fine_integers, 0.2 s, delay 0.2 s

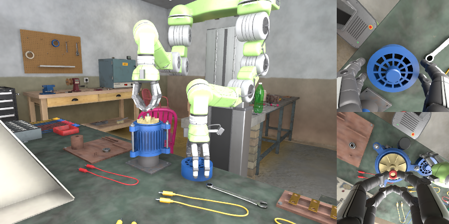R 539 9 228, 0 0 -100, -50 87 0, 10, tips 19 -13 145, 18 14 145, -18 4 145, -18 -4 145. L 465 182 34, 0 0 -100, 71 71 0, 122, tips 18 69 146, 18 -69 146, -18 -69 147, -18 69 147. Base. Camera 1076 573 356, -75 -64 -18, -65 76 1
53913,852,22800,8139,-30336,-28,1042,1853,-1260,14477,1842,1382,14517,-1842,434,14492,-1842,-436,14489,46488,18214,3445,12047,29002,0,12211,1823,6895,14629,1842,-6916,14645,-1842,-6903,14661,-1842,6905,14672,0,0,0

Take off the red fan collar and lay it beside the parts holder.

53776,157,22836,8337,-30266,-12,0,1849,2131,12266,1842,-3374,10718,-1842,-4002,10320,-1842,4002,10320,46465,18215,3467,12047,28998,3,12225,1826,6885,14634,1842,-6987,14632,-1842,-6975,14647,-1842,6874,14683,18,4,2
